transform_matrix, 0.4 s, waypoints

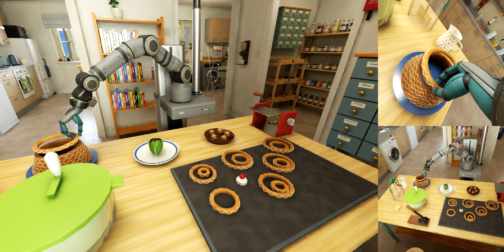R 294 -540 125, -2 10 -99, 17 -98 -11, 8, tips 13 29 104, 18 49 105, 4 51 105. Base. Camera 1023 -360 433, -84 36 -41, 39 92 -1
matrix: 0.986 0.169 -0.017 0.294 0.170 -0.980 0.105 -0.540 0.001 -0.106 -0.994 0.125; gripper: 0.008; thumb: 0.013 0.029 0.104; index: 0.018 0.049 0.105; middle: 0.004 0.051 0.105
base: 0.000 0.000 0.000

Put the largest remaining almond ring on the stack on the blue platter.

matrix: 0.984 0.177 -0.016 0.295 0.178 -0.979 0.097 -0.539 0.001 -0.098 -0.995 0.105; gripper: 0.000; thumb: 0.015 0.046 0.097; index: 0.017 0.037 0.100; middle: 0.004 0.046 0.102
base: 0.000 -0.001 0.000
